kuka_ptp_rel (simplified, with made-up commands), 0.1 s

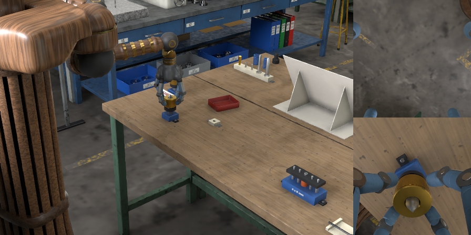R joints -60 69 86 93 -69 -95 60, 702 -82 103, 0 -1 -100, -3 -100 1, 66, tips 0 -43 178, 43 0 179, 0 43 179, -43 0 179. L joints -12 88 82 126 -85 -102 -46, 446 578 291, 15 -1 -99, -39 -92 -5, 195, tips 0 110 179, 110 0 179, 0 -110 179, -110 0 179. Torso joints 400. Base. Camera -986 -1338 1094, 72 52 -46, 58 -81 0

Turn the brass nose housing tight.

R: PTP_REL {A1 0.55, A2 -1.05, A3 -1.30, A4 -0.39, A5 1.12, A6 -1.49, A7 -10.15}
R: GRIP(66.2)
